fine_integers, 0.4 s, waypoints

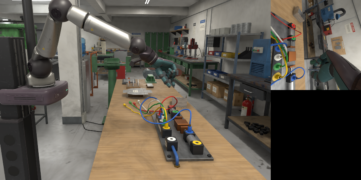R 725 -95 260, 45 -30 -84, 65 76 8, 9, tips 15 29 124, 15 65 125, 6 43 74, -10 40 66, -21 39 59. Base. Camera 604 -1061 450, -4 97 -22, 100 5 1
72497,-9457,25982,9245,24068,-1679,938,1472,2949,12432,1513,6456,12550,623,4317,7390,-992,4050,6570,-2129,3933,5931,0,0,0

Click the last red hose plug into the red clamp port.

64499,4858,24531,12706,26231,-769,911,1491,2961,12433,1497,6416,12559,615,4329,7414,-994,4048,6578,-2066,3866,5881,-2,4,-1
